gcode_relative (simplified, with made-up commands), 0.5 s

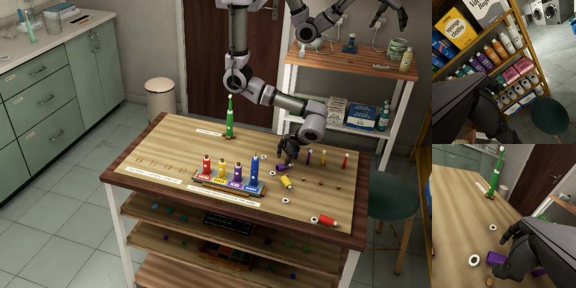R 241 -236 70, -14 -15 -98, -51 86 -6, 26, tips 15 18 125, 23 74 126, 5 44 74, -11 40 66, -27 38 60. L 520 278 461, 0 0 -100, -100 0 0, 96, tips 15 12 123, 26 -105 124, 5 -106 125, -16 -106 122, -40 -102 103. Base. Camera 389 -1403 953, -28 77 -58, 94 35 0

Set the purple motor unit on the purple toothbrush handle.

T1 G91 G1 X-0.2 Y0.3 Z-19.2 A0.5 B0.2 C0.1 S20.7
T1 M100 (thumb) -0.1 4.4 0.0
T1 M100 (index) 0.1 -4.9 -0.2
